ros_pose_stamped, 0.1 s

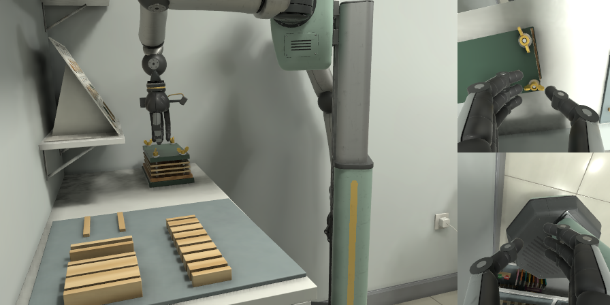R -98 -229 512, 1 0 -100, -71 71 -1, 31, tips 0 -25 145, 23 23 146, 0 24 147, -23 23 146. L 494 141 1021, -1 0 -100, -23 97 0, 34, tips 0 27 145, 23 -25 147, 0 -25 146, -23 -25 147. Base. Camera 32 1357 1236, 19 -96 -21, -98 -19 -3
right_pose: {position: {x: -0.0985, y: -0.2293, z: 0.5116}, orientation: {x: -0.382, y: 0.924, z: -0.003, w: 0.006}}
right_gripper: {position: 0.0313}
right_thumb: {thumb_x: 0.0000, thumb_y: -0.0254, thumb_z: 0.1450}
right_index: {index_x: 0.0230, index_y: 0.0231, index_z: 0.1462}
right_middle: {middle_x: 0.0000, middle_y: 0.0236, middle_z: 0.1467}
right_ring: {ring_x: -0.0230, ring_y: 0.0234, ring_z: 0.1463}
left_pose: {position: {x: 0.4939, y: 0.1411, z: 1.0210}, orientation: {x: 0.115, y: -0.993, z: 0.002, w: 0.005}}
left_gripper: {position: 0.0344}
left_thumb: {thumb_x: 0.0000, thumb_y: 0.0269, thumb_z: 0.1448}
left_index: {index_x: 0.0230, index_y: -0.0250, index_z: 0.1465}
left_middle: {middle_x: 0.0000, middle_y: -0.0252, middle_z: 0.1464}
left_ring: {ring_x: -0.0230, ring_y: -0.0250, ring_z: 0.1468}
base: {forward: 0.0000, left: 0.0000, turn_left: 0.000}

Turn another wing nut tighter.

right_pose: {position: {x: -0.0982, y: -0.2291, z: 0.5115}, orientation: {x: -0.382, y: 0.924, z: -0.002, w: 0.006}}
right_gripper: {position: 0.0305}
right_thumb: {thumb_x: 0.0000, thumb_y: -0.0256, thumb_z: 0.1454}
right_index: {index_x: 0.0230, index_y: 0.0234, index_z: 0.1468}
right_middle: {middle_x: 0.0000, middle_y: 0.0231, middle_z: 0.1463}
right_ring: {ring_x: -0.0230, ring_y: 0.0236, ring_z: 0.1463}
left_pose: {position: {x: 0.5014, y: 0.1463, z: 1.0142}, orientation: {x: 0.324, y: -0.946, z: 0.000, w: 0.002}}
left_gripper: {position: 0.0342}
left_thumb: {thumb_x: 0.0000, thumb_y: 0.0267, thumb_z: 0.1449}
left_index: {index_x: 0.0230, index_y: -0.0255, index_z: 0.1468}
left_middle: {middle_x: 0.0000, middle_y: -0.0257, middle_z: 0.1466}
left_ring: {ring_x: -0.0230, ring_y: -0.0251, ring_z: 0.1468}
base: {forward: 0.0001, left: 0.0000, turn_left: 0.000}
